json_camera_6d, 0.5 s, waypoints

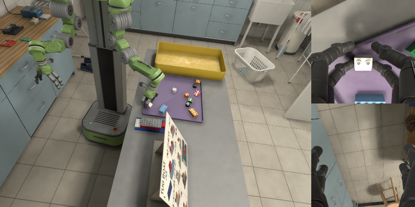R -682 -132 1364, -8 69 72, 97 23 -11, 126, tips 18 -74 147, 18 74 147, -18 74 147, -18 -74 147. L -56 -8 1426, -25 60 76, 50 -59 63, 25, tips 19 20 146, 18 -21 146, -18 -22 147, -18 23 146. Base. Camera 1044, 8 -70 -71
{"right": {"position": [-0.682, -0.132, 1.364], "rotation": [0.236, -0.684, 0.691, 0.968, 0.225, -0.108], "gripper": 0.126, "thumb": [0.018, -0.074, 0.147], "index": [0.018, 0.074, 0.147], "middle": [-0.018, 0.074, 0.147], "ring": [-0.018, -0.074, 0.147]}, "left": {"position": [-0.056, -0.008, 1.426], "rotation": [-0.829, -0.537, 0.158, 0.502, -0.589, 0.633], "gripper": 0.025, "thumb": [0.019, 0.020, 0.146], "index": [0.018, -0.021, 0.146], "middle": [-0.018, -0.022, 0.147], "ring": [-0.018, 0.023, 0.146]}, "base": [0.000, 0.000, 0.000]}

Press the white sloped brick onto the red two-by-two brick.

{"right": {"position": [-0.682, -0.132, 1.364], "rotation": [0.236, -0.684, 0.690, 0.968, 0.225, -0.108], "gripper": 0.126, "thumb": [0.018, -0.074, 0.147], "index": [0.018, 0.074, 0.147], "middle": [-0.018, 0.074, 0.147], "ring": [-0.018, -0.074, 0.147]}, "left": {"position": [-0.056, -0.008, 1.426], "rotation": [-0.829, -0.537, 0.158, 0.502, -0.589, 0.633], "gripper": 0.000, "thumb": [0.019, 0.003, 0.139], "index": [0.018, 0.003, 0.136], "middle": [-0.018, 0.006, 0.135], "ring": [-0.018, -0.003, 0.135]}, "base": [0.000, 0.000, 0.000]}
